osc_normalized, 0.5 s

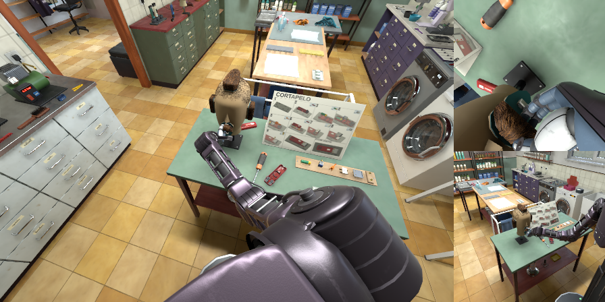R 574 -340 1093, 67 -74 -1, -3 -2 -100, 16, tips 12 24 104, 21 53 105, 6 53 105, -9 36 47, -18 35 43. Base. Head -35 53. Camera 112 -45 1651, 50 -34 -80, -57 -82 0

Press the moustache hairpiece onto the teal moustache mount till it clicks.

[0.030, -0.036, 0.002, 0.000, 0.000, 0.000, 0.97, 0.000, 0.000, 0.000, 0.000, 0.000, 0.000, 0.000, 0.000, 0.000, 0.000, 0.000, 0.000, 0.000, 0.000, 0.000, 0.000, 0.000, 0.000, 0.000, 0.000]
